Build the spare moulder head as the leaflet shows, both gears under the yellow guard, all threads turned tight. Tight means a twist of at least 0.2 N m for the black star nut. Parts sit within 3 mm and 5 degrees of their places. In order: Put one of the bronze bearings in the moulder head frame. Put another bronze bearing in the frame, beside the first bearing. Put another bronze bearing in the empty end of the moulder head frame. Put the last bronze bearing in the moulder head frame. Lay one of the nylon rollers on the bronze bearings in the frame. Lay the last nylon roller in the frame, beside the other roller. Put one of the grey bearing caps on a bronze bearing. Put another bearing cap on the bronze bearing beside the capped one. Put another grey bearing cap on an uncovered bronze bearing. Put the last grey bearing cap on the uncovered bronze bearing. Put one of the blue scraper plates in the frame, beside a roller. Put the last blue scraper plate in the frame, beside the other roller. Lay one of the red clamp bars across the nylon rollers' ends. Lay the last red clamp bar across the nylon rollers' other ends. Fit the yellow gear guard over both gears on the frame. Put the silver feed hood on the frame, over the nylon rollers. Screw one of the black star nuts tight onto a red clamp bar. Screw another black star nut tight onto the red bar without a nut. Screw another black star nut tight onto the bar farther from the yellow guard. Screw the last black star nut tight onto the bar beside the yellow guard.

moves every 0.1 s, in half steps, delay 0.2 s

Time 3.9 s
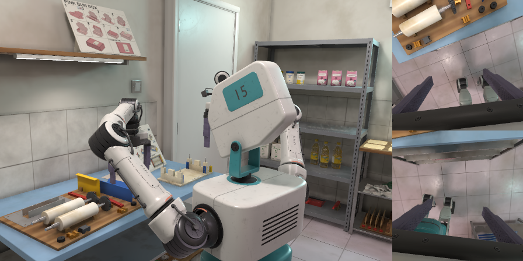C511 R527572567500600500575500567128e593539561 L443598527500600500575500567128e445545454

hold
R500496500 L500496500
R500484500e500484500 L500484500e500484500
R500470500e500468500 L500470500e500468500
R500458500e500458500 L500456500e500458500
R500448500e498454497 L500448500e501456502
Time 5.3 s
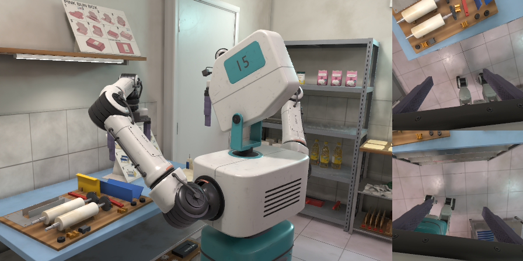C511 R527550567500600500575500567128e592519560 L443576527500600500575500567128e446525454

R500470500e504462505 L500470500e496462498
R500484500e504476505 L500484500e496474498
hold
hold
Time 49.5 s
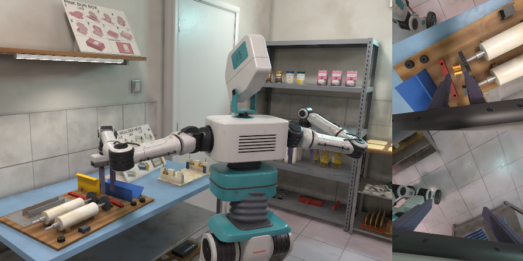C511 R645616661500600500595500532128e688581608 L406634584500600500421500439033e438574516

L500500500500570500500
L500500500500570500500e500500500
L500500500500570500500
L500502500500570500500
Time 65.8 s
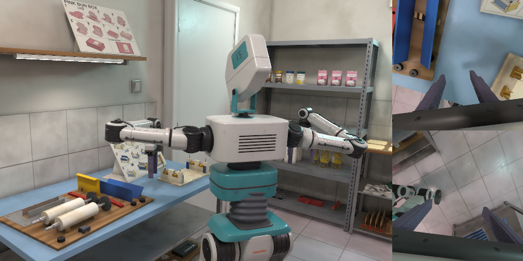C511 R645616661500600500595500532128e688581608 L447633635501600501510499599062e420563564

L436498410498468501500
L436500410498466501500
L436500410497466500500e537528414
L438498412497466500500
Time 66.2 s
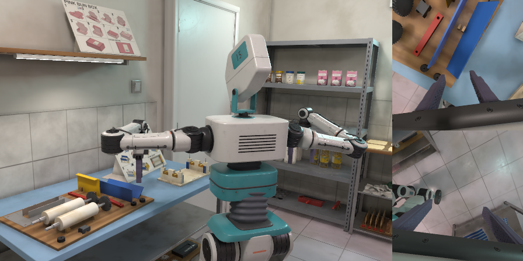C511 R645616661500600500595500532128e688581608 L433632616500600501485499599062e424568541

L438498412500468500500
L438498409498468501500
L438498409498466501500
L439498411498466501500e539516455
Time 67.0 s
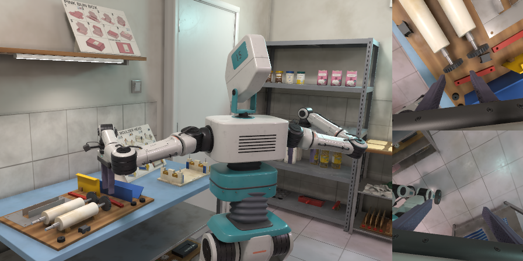C511 R645616661500600500595500532128e688580608 L404631574500600500436500577062e444575510

L447498407498468501500
L454498417500470500500
L463498432500476500500e513504490
L479500456498486501500e506506495
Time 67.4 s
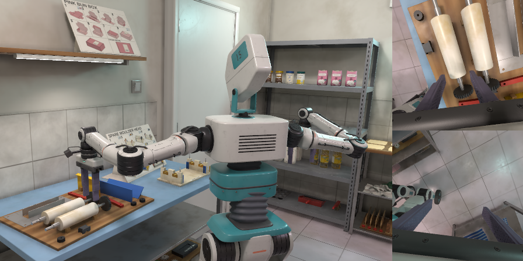C511 R645616661500600500595500532128e688580608 L393631554501600500419500559062e449574505

L491500482
hold
hold
hold
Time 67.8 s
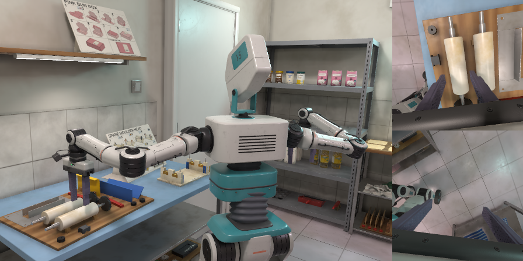C511 R645616661500600500595500532128e688581609 L389631546501600500414500552062e450575505

hold
L501522502
L501544502
L500552503
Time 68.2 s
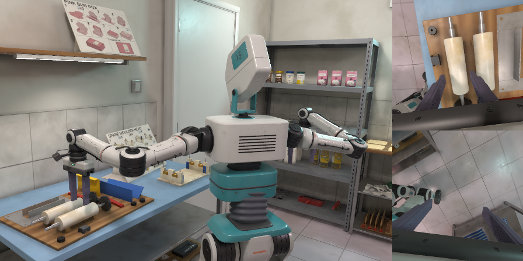C511 R645616661500600500595500532128e688581609 L389631546500600500415500552062e450575505

L500550503e503514500
L500546500
L500540500
L500524500
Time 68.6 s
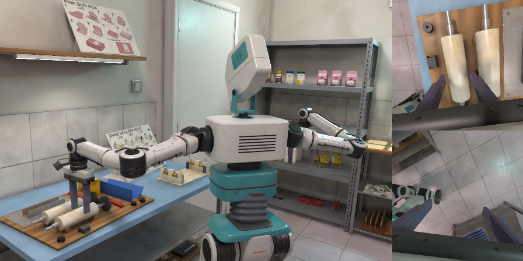C511 R645616661500600500595500532128e688580608 L389642547500600500415500552062e451577504

hold
hold
hold
L500500500500500500460
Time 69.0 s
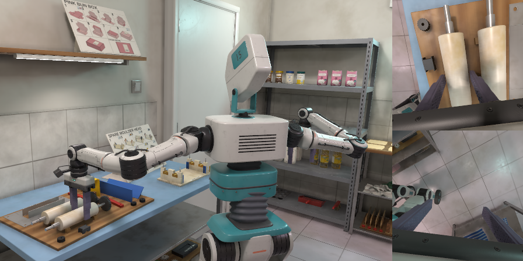C511 R645616661500600500595500532128e688580608 L389647547500600500415500552062e451577504

L500500500500500500460
L500500500500500500460
hold
L500500500500500500460
L500500500500500500490
L502484503500500500490
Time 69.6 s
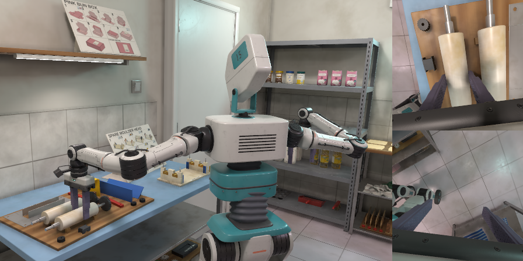C511 R645616661500600500595500532128e688580608 L389647547500600500415500552053e451577504

L505458506500500500490
L514438525e497496502
L529432548
L542442568
L554452580
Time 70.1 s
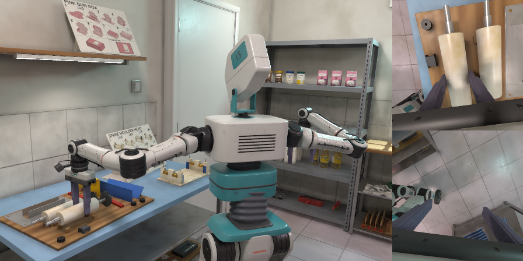C511 R645615661500600500595500532128e688580608 L390640549501600500414500552053e451577504

L560462588500502500500e478472514
L562468591e471474522
L563476593e464490532
L563482595502502499500e459494542
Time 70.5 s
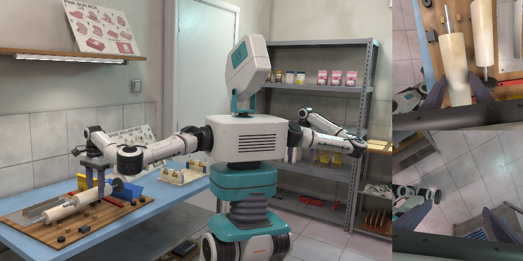C511 R645616661500600500595500532128e688580608 L401630565500600500415500552053e447573507

L563488595502504499500e455492550
L563490595e452494559
L561488597
L560488598502502499500
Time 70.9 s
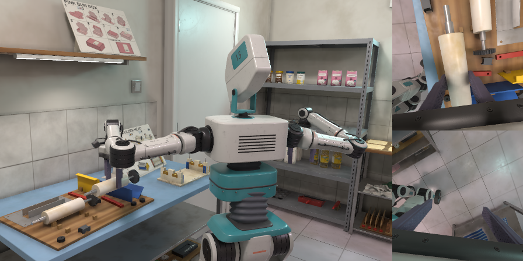C511 R645616661500600500595500532128e688581609 L414627586500600500415500553053e438571515

L560490598500504500500
L558488599
L557488600
L557488600502502499500
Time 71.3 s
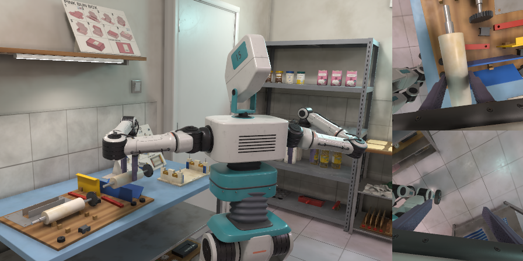C511 R645616661500600500595500532128e688581609 L427626607500600499416500554053e427568533

L554488600
L554488600e490480611
L552488601503502500500e500476611
L552488601
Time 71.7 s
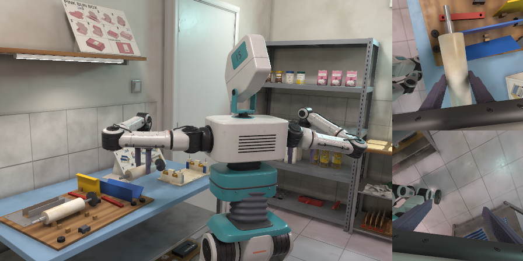C511 R645616661500600500595500532128e688580608 L441624631500600499417501555053e420565563

L551488599501502502500
L552486601
L552488601502502499500
L552488601
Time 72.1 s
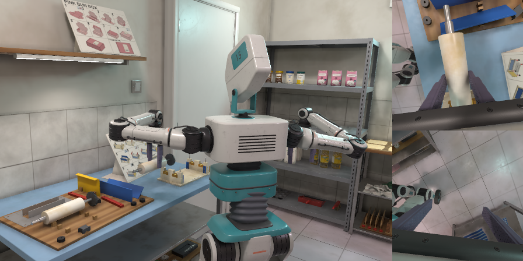C511 R645616661500600500595500532128e688581609 L451623650500600499417500556053e422562582

L552488601503502500500
L553488603501502502500
L553488603
L554488600503502500500
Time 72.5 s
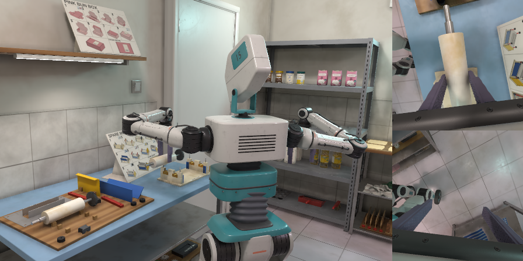C511 R645616661500600500595500532128e688581609 L462622672500600499418501557053e431560605

L553488598
L553488598503502500500
L547496588
L535508566
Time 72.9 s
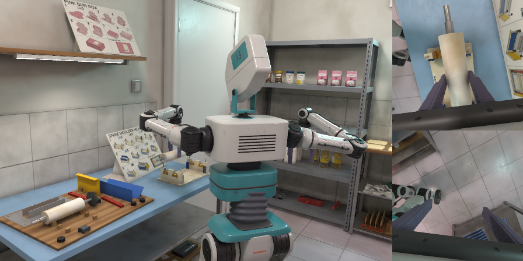C511 R645616661500600500595500532128e688581609 L476621697501600499418501558053e454560629

L519524541
L506540521
L498536507
L497514500
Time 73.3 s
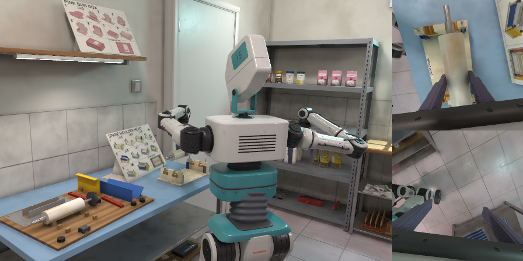C511 R645616661500600500595500532128e688581609 L483624709501600500419501558053e466561636

hold
L499492498
hold
L499502498
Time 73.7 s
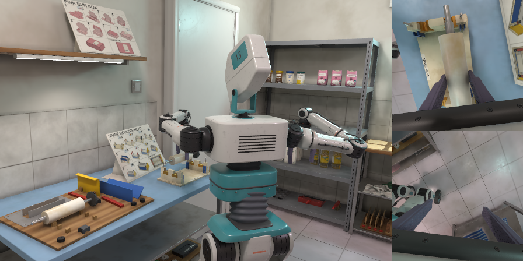C511 R645616661500600500595500532128e688581609 L483630710500600500419500558053e467564636

L499512498
L499524498498502501500
L499530498
L502532499500500500500
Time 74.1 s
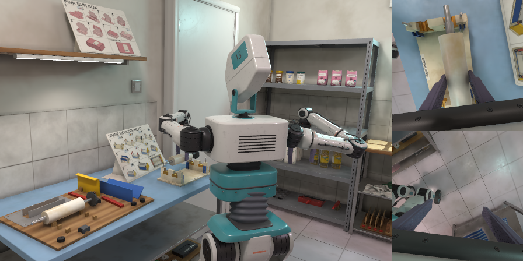C511 R645616661500600500595500532128e688581609 L483631710500600500419500558053e467565636

L502532499
L500530497
L499524498
L500514500
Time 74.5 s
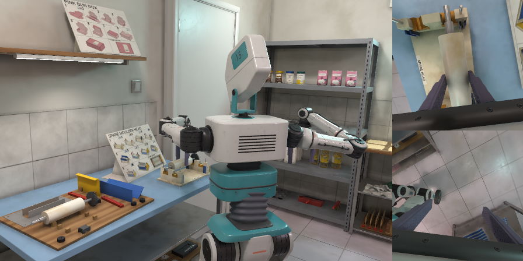C511 R645616661500600500595500532128e688581609 L483641710500600500419500559053e467570636

hold
hold
hold
L502504499500500500510
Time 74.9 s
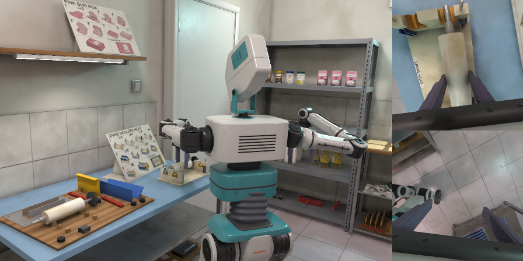C511 R645616661500600500595500532128e688581609 L483643710500600500419500559053e467571637

L502504499500500500509
hold
hold
hold
hold
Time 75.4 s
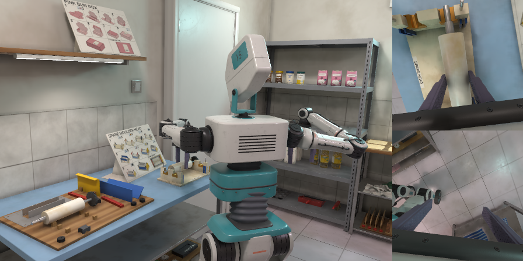C511 R645616661500600500595500532128e688581609 L483643710500600500419500559053e467571637

hold
hold
L498486501
L498460501
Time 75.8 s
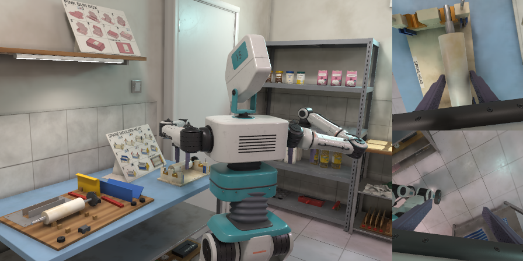C511 R645616661500600500595500532128e688581609 L483644710500600500419500559062e467571637

L496440495
L492432486
L478440471
L462458451e432470461
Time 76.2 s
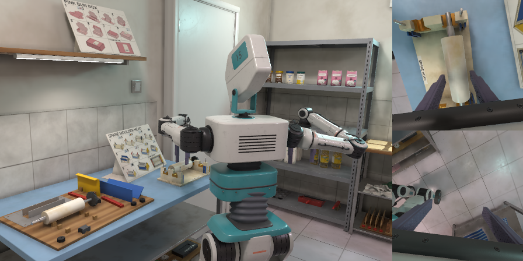C511 R645616661500600500595500532128e688581609 L482633709500600500419500559062e464566635

L448476432
L435488419
L430494412499498498500
L432496411
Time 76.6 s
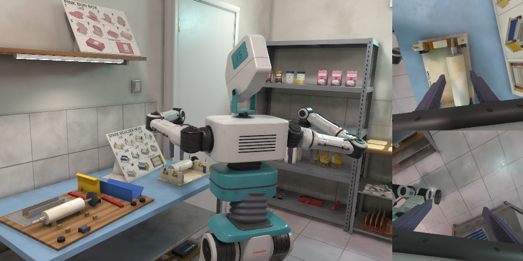C511 R645616661500600500595500532128e688581608 L472626695500600501419499559062e447561624

L432498411
L431502410497498500500
L431504410
L432504411
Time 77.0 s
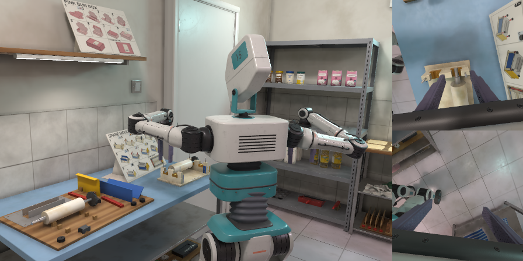C511 R645616661500600500595500532128e688581608 L457626676500600501418500558062e431562605

L430504412498498501500
L432506411
L432506411
L432504411499498498500
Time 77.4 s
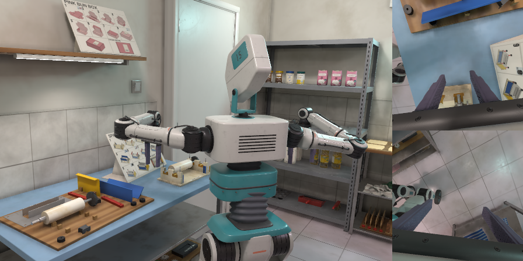C511 R645616661500600500595500532128e688581608 L443626659500600501418499557062e424563589

L432504411
L432504411
L433504410498498501500
L433504410
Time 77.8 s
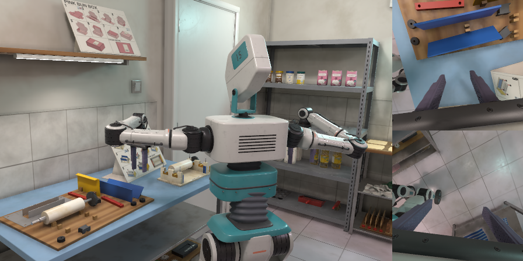C511 R645616661500600500595500532128e688581608 L429628639501600501417500556062e420565567

L433504410498498501500
L433504410
L433504410498498501500
L433504410
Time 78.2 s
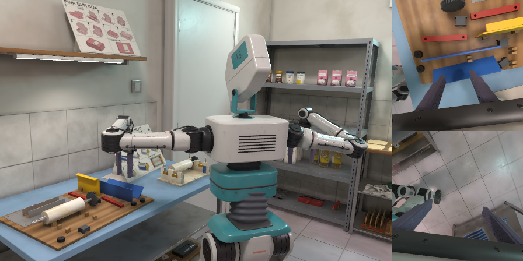C511 R645616661500600500595500532128e688581608 L414628620500600500416500555062e422567547

Re500502500 L436504410500498500500e525512441
L436504410e525516448
L436504410500498500500
L435506406
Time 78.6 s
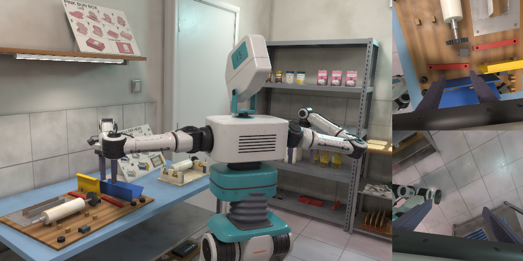C511 R645616661500600500595500532128e688581609 L400629600500600501416500554062e428568532

L435504409498498501500
L435504409
L436504410498498501500e512506483
L436504410e507506490
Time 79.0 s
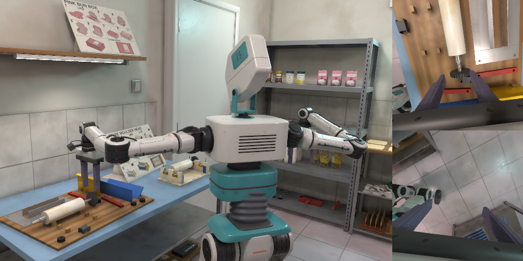C511 R645616661500600500595500532128e688581609 L384630577500600501415500553062e434570521

L444504420e502504496
L455502434498498501500
L470500458
L487500483
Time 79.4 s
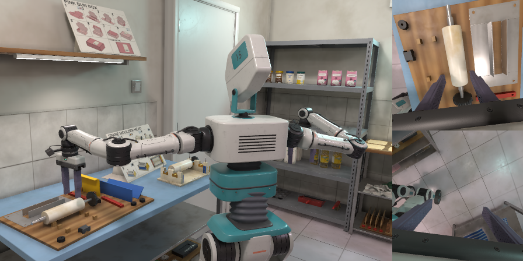C511 R645616661500600500595500532128e688581609 L372631560501600500414500552062e435571520

hold
hold
hold
L500522500
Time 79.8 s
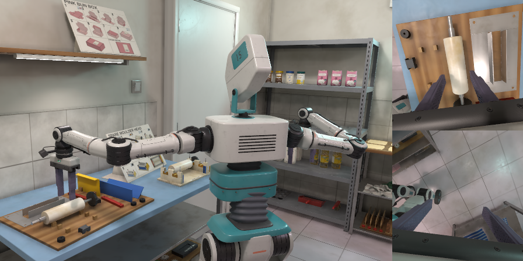C511 R645616661500600500595500532128e688581609 L370631558500600500414500552062e435571520

L500544500
L500552500
L500550500
L500546500
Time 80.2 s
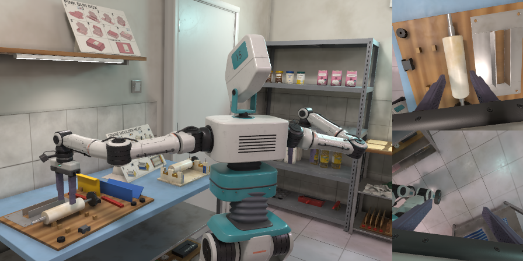C511 R645616661500600500595500532128e688581609 L370639558500600500414500552062e435571520

L500538500
L500522500
L500508500
hold
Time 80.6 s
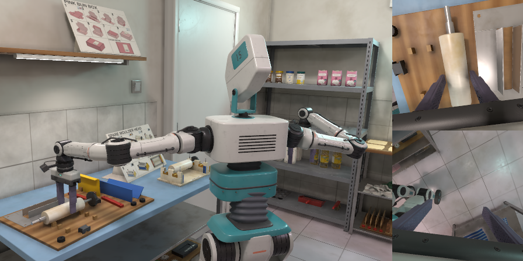C511 R645616661500600500595500532128e688581609 L370646558500600500414500552062e435571520

hold
L500500500500500500460
L500500500500500500460
L500500500500500500460
L500498500500500500460
L500496500500500500490
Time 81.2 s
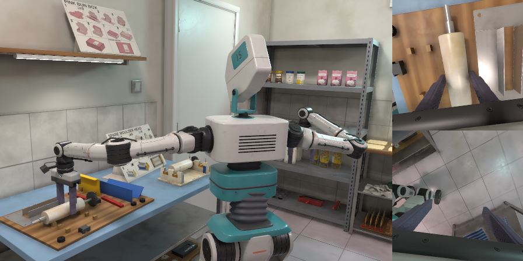C511 R645616661500600500595500532128e688581609 L371647558500600500414500552056e435571520

L501480502500500500490e502508499
L504460505500500500490
L516444521
L532436536
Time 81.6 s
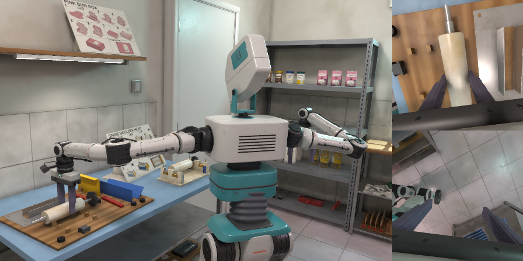C511 R645616661500600500595500532128e688581609 L371646558500600500414501552053e435572520

L548442556
L562454571500502500500
L568462579e496502505
L569464581502502499500e491504512
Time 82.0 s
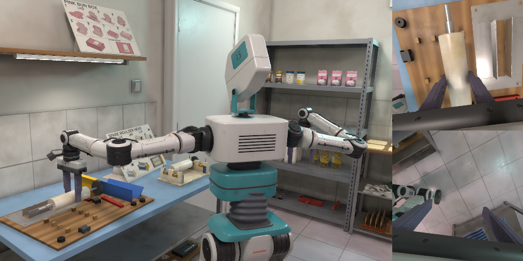C511 R645616661500600500595500532128e688581609 L378634567500600499414500551053e436570519

L572472581502502499500e488500517
L575482581e484496522
L575488581500502500500e480496530
L574490584e476496538
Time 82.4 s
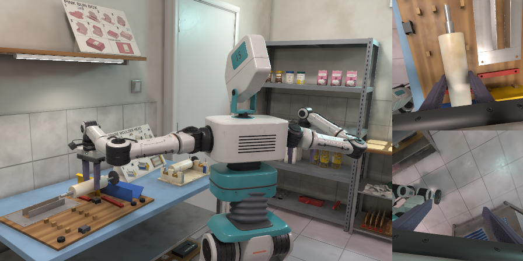C511 R645616661500600500595500532128e688581609 L392628582500600500415500552053e434571521

L574488584502502499500
L576488583502504499500
L575488581
L575488581
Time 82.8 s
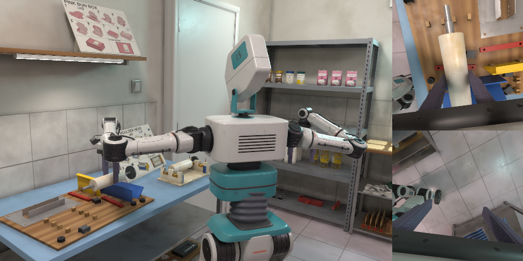C511 R645616661500600500595500532128e688581609 L408627600499600499415500553053e429569529

L575488581502502499500
L575488581
L573488582500502500500
L573488582500502500500
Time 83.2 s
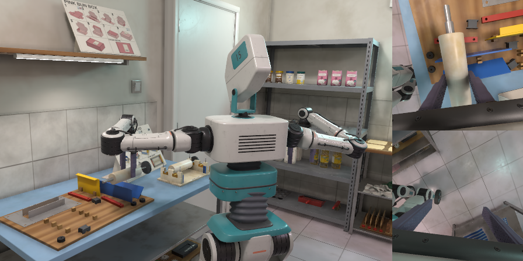C511 R645616661500600500595500532128e688581609 L424626617500600500416500554053e423567543

L573488582e493484596
L573488582502502499500e500482598
L572488584e507486601
L570490582500504500500e514488600
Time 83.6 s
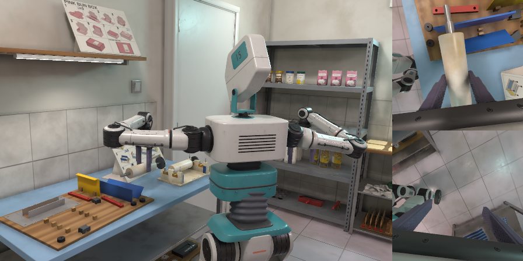C511 R645616661500600500595500532128e688581609 L442624638500600499417500555053e420564569

L573488582e522486601
L573488582e530484598
L573488582503502500500
L572488581
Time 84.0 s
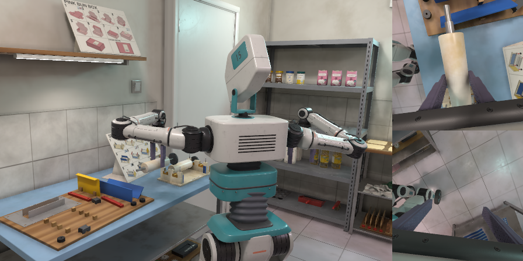C511 R645616661500600500595500532128e688581609 L455623653500600499418501557053e423562586

L573488582
L573488582
L573488582
L574488580502502499500
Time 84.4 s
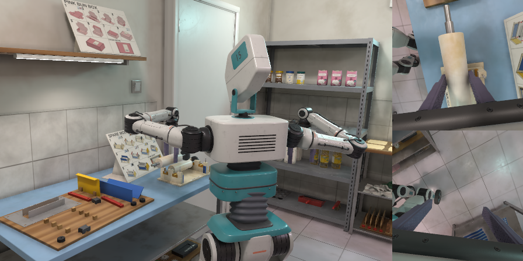C511 R645616661500600500595500532128e688581609 L473622674500600499418500557053e437559612

L572488578
L568492576501502502500
L556502563
L541514547
